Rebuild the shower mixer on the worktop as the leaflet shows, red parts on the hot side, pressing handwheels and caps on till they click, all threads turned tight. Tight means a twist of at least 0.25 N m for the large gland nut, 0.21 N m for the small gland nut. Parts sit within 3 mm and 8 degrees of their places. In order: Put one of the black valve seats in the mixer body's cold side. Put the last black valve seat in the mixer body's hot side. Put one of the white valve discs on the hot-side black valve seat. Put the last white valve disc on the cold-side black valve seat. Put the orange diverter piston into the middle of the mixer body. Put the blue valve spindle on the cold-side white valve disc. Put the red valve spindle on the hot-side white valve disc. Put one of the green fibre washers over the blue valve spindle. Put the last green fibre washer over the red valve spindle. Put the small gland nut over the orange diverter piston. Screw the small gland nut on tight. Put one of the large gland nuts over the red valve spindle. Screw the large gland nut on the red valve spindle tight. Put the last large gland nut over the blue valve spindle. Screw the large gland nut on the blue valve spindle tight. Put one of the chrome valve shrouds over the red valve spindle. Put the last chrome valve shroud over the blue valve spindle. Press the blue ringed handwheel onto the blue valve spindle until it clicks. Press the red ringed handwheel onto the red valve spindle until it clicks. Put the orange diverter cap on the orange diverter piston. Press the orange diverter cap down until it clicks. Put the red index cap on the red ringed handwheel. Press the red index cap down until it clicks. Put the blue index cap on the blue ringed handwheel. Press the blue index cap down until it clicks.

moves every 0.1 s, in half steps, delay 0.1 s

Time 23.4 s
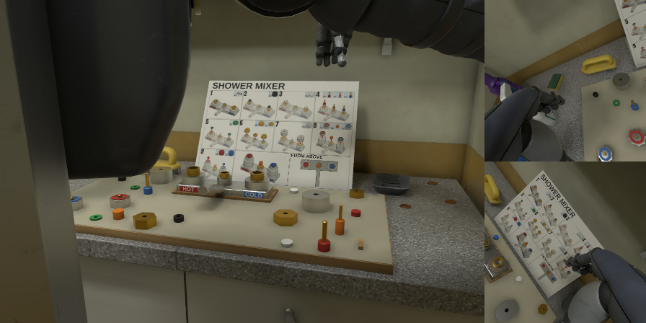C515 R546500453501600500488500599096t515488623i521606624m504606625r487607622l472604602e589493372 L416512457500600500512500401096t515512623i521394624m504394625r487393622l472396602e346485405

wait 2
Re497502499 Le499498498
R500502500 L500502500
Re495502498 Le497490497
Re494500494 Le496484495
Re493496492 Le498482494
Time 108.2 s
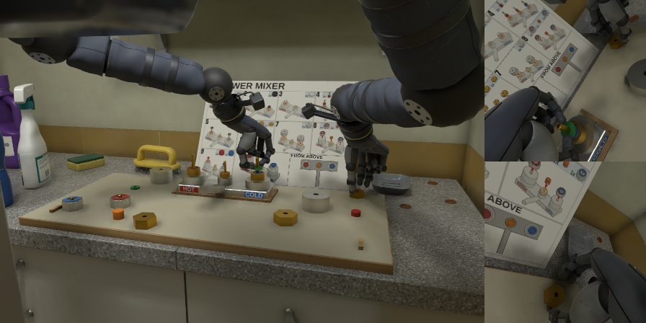C515 R568569468500600500564500577044t515517624i524577625m507577625r490541566l478539559e561507369 L510561473500600500429500430008t518470607i518438608m506456564r490458557l478459552e420488432

hold
L500502500
hold
hold
Li500503499r500499500
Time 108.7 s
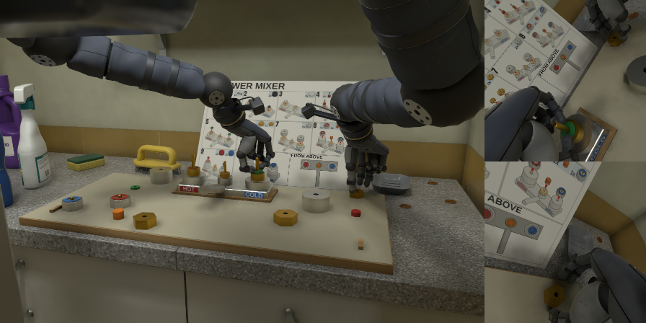C515 R568569468500600500564500577044t515517624i524577625m507577625r490541566l478539559e561507369 L510563473500600500429500430008t518470607i518438608m506456564r490458557l478459552e420489431

L500502500t500499500i500501500r500499500e503494503
Lt500501500i500499500r500501500
Lt500503500i500498499r500501500
Lt500504500i500496500
L500498500500498500500t499506500i499493500m500501504r500500502l500501502
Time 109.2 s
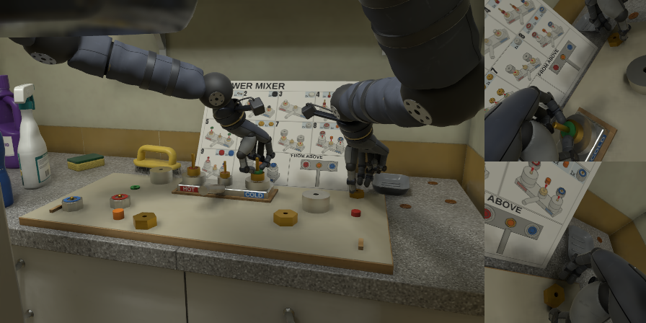C515 R568569468500600500564500577044t515517624i524577625m507577625r490541566l478539559e561507369 L510563473500600500429500430010t518471607i518437607m506456564r490459557l478459552e421488432

L497484499i499494500m500501507r500501506l501503503
L494466500500496500500m500501507l501502505
L475450506500490500500m500500505r500500504
L451446510500484500500m500500503r500500502l500500503
R498500501 L421462516500482500500r500500502
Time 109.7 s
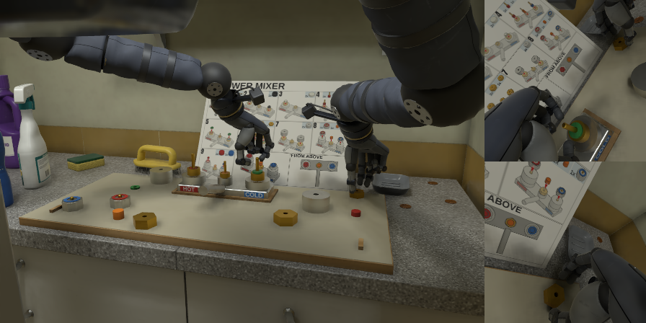C515 R568569468500600500564500577044t515517624i524577625m507577625r490541566l478539559e561507369 L508557473500600500432500427019t517477607i517429607m506457572r490460563l479461557e417486433

L401484519500482500500r500500502l500500502e414488508
L393496522498482501500
L393496522498484501500
L393498522500484500500m500500501
L395498521500482500500e419488485
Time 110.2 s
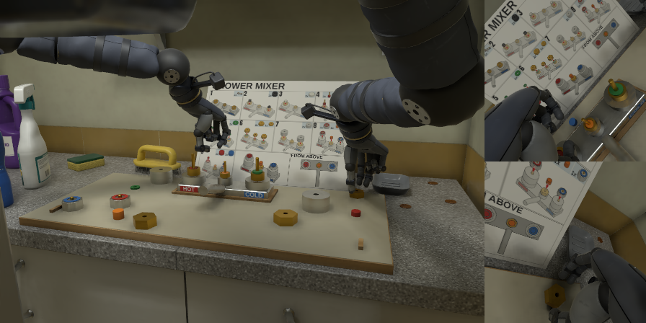C515 R568569468500600500564500577044t515517624i524577625m507577625r490541566l478539559e561507369 L479551479500600500446500416019t517477607i517429607m506457574r490460566l478461560e389483434

L395498521498482501500e423484484
L394496523500482500500e426484481
L393498522500482500500e429484478
L395500521500484500500e435482476
L403518518498484501500
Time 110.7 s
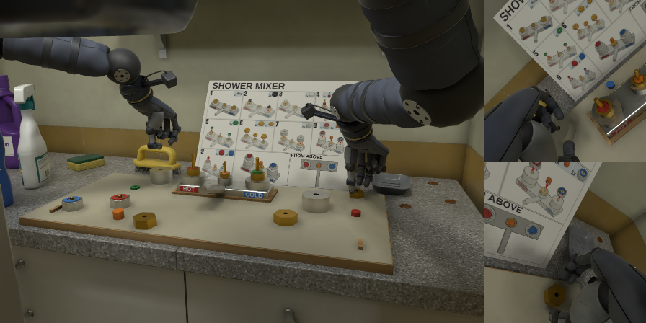C515 R568569468500600500564500577044t515517624i524577625m507577625r490541566l478539559e561507369 L453551485500600500460500408019t517477607i517429607m506457574r490460566l478461560e372480430

L415542516498482501500
L447574512500482500500
L480594505501482502500
L498588501501482502500
L502566499502484499500
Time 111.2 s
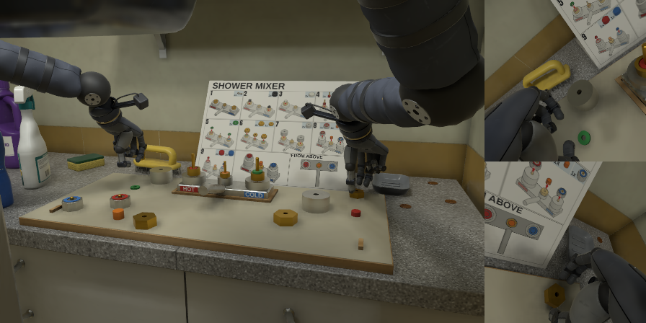C515 R568569468500600500564500577044t515517624i524577625m507577625r490541566l478539559e561507369 L435565488500600499476499403019t517477607i517429607m506457575r490460566l478461560e367485424

L502538499502490499500e521520499
L500518500500494500500
L500506500
hold
hold
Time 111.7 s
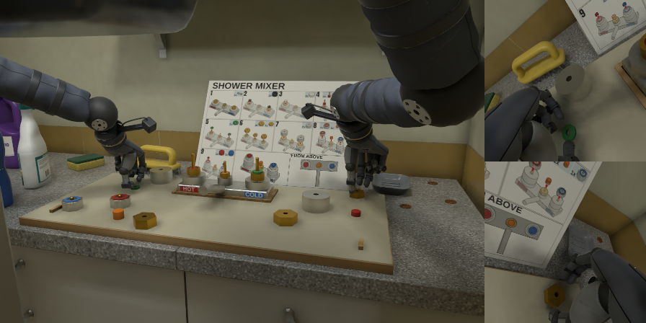C515 R568569468500600500564500577044t515517624i524577625m507577625r490541566l478539559e561507369 L435575488500600499485500401019t517477607i517429607m506457575r490460566l478461560e372490423

hold
L500508500t500495500i500505501
L500516500501500502500
L500516500i500505500
L500512500i501506500
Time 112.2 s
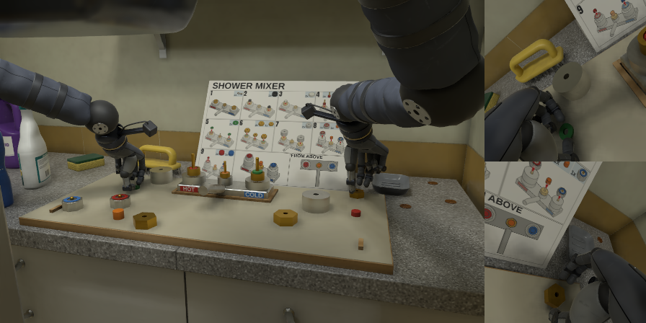C515 R568569468500600500564500577044t515517624i524577625m507577625r490541566l478539559e561507369 L435577488500600500485500401013t517473607i517433608m506457574r490460566l478461560e373491423

Lt500498500
Li500505500
Lt500497500i500505500
Lt500500499i500501499
Lt501498498i501503498m500500498r500500498l501499498
Lt501497498i501504498m500500497r500500497
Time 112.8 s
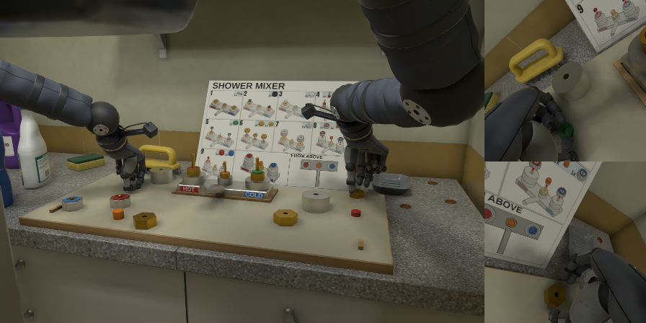C515 R568569468500600500564500577044t515517624i524577625m507577625r490541566l478539559e561507369 L435578489500600500485500401009t517471606i518437607m506457574r490460565l479461559e373492423

Lm500500497r500500497l501500497
L501504496m500500497r500500497l500500498
L501496496m500500497r500500497l500500498
L501484496500502500500m500500497r500500497l500500498
L506466498500504500500
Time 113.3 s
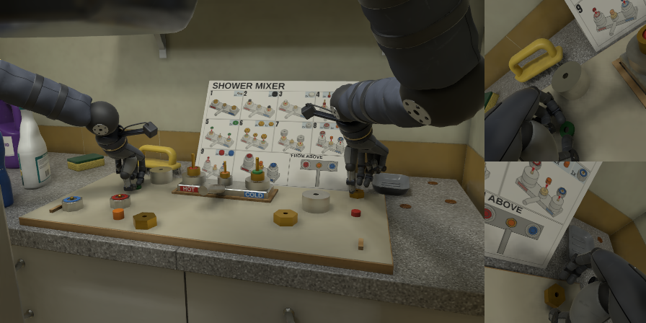C515 R568569468500600500564500577044t515517624i524577625m507577625r490541566l478539559e561507369 L435577488500600500484500401008t518470606i518437608m506457569r490460561l479460555e373492423

L515450499500506500500m500500497r500499498l501499498
L533442497500506500500
L553440495500506500500
L571446491500506500500t499499499m500499498r500499498l500499499e527484524
L580454492500506500500e539488527
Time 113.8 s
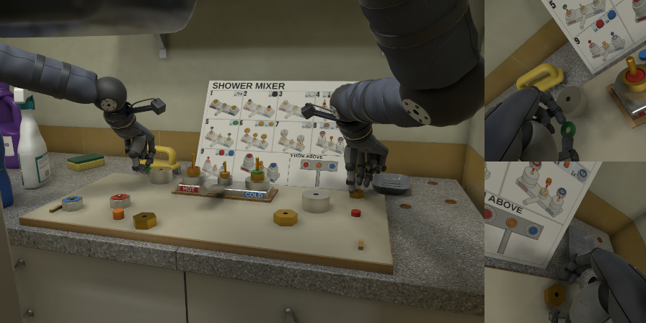C515 R568569468500600500564500577044t515517624i524577625m507577625r490541566l478539559e561507369 L444563487500600501479500402008t518470606i518437608m506457566r490459559l479459553e372487425

L582458491500506500500e546494524
L579460490500506500500e549496521
L575464491500506500500e549494519
L567470492500506500500
L552484493498506501500
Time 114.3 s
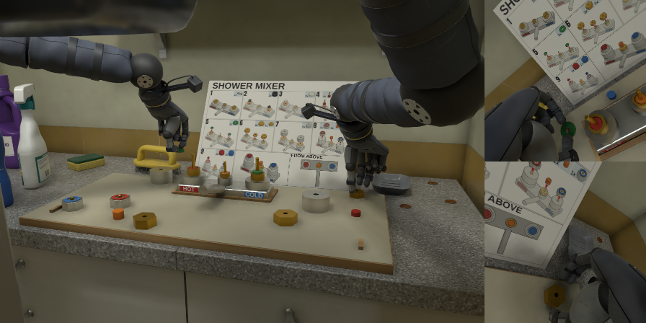C515 R568569468500600500564500577044t515517624i524577625m507577625r490541566l478539559e561507369 L465552485500600501474500404008t518470606i518437608m506456564r490458557l479459552e384485431

L539498495500504500500
L521506499
L506508500499502498500
hold
hold
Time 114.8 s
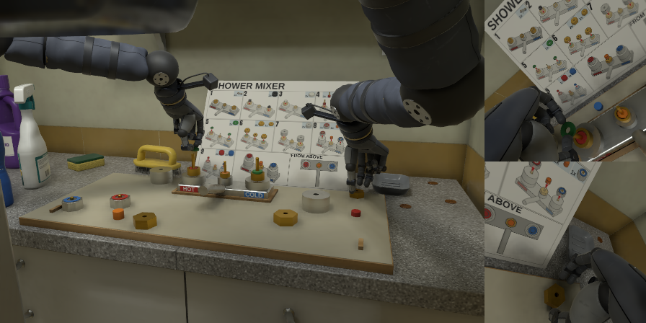C515 R568569468500600500564500577044t515517624i524577625m507577625r490541566l478539559e561507369 L473552484500600500471500404008t518470606i518437608m506456564r490458557l479459552e391486433

L499500498
hold
hold
L496502501501500502500
L494504500
L496502499
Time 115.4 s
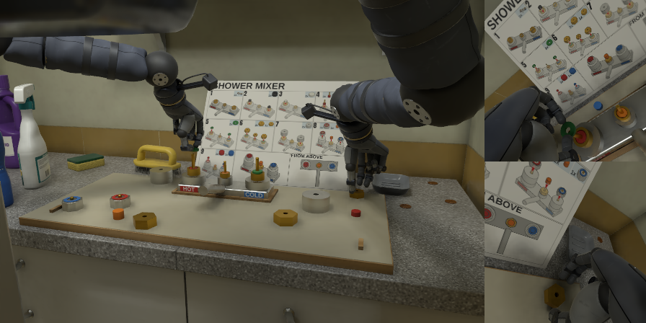C515 R568569468500600500564500577044t515517624i524577625m507577625r490541566l478539559e561507369 L472553484500600500471500404008t518470606i518437608m506456564r490458557l479459552e391486433

L497502499
L500508500
L500516500
L500526500
L499534498
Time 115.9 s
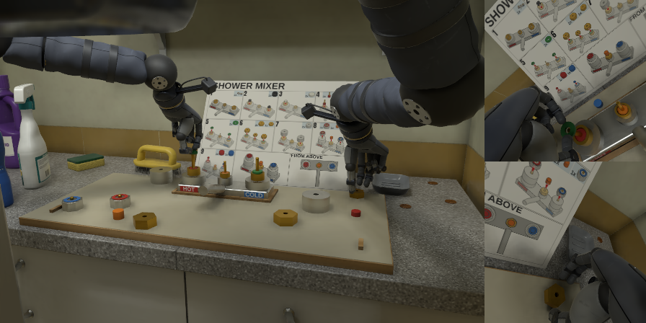C515 R568569468500600500564500577044t515517624i524577625m507577625r490541566l478539559e561507369 L472555484499600500471500404008t518470606i518437608m506456564r490458557l479459552e391487432

L499532498
L500526500
L500518500
L500512500
hold
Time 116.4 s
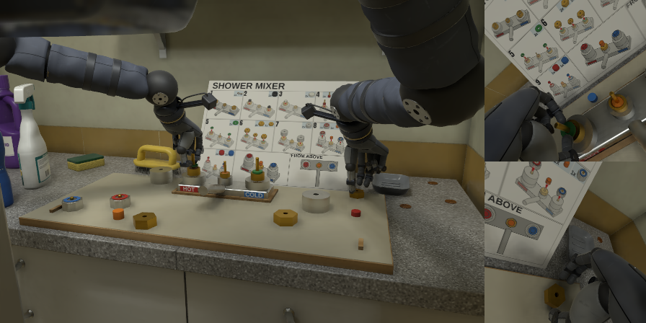C515 R568569468500600500564500577044t515517624i524577625m507577625r490541566l478539559e561507369 L472562484499600500471500404008t518470606i518437608m506456564r490458557l479459552e393490430

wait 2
L500500500i500502499
L500502500t501500500i500501500
Lt500502500i500498500
Lt500504501i500497500
Lt499506501i499493500m500500502r500500501l500501501
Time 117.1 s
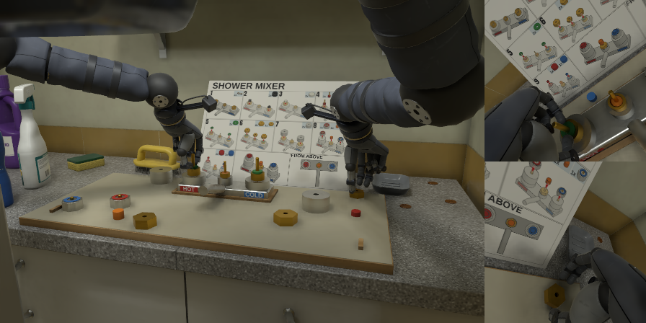C515 R568569468500600500564500577044t515517624i524577625m507577625r490541566l478539559e561507369 L472563484500600500471500404009t518470606i518437608m506456564r490458557l479459552e393491430

L500498500t499505500i499493500m500501505r500501502l500500503
L500486500m500501507r500502506l500500503e496488506
L500474500m500500506r500501505l500501503e491482510
L500470500m500500504r500500504l500501502
L497476499m500500503r500500502l500500502
